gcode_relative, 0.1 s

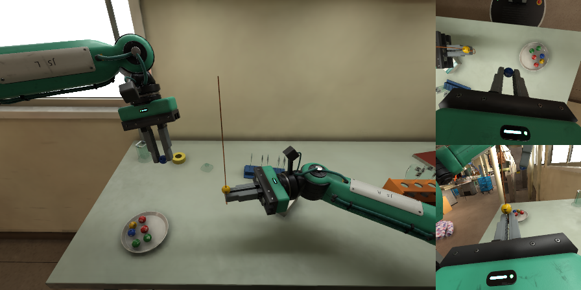R 472 -25 129, -18 98 -4, 98 18 4, 4. L 505 128 218, -31 -21 -93, 1 98 -22, 19. Base. Head 1 35. Camera 143 0 501, 82 1 -57, 1 -100 0

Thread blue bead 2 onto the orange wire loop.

T1 G91 G1 X0.0 Y0.0 Z0.0 A0.0 B0.0 C0.0 S0.0
T2 G91 G1 X2.0 Y-5.0 Z12.8 A0.2 B3.5 C2.1 S15.1
